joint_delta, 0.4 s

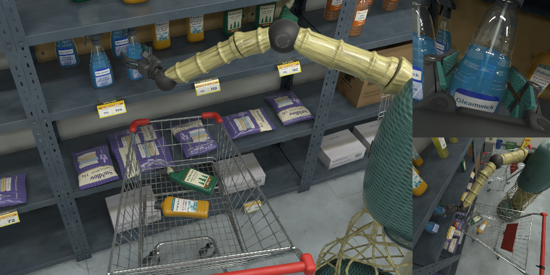R joints 107 -4 15 51 45 54 133, 1188 -160 622, 89 -46 1, -46 -89 0, 86. Torso joints 740. Camera 270 1186 1677, 29 -66 -69, -91 -41 1

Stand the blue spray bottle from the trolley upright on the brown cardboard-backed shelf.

R494501501487501492494490
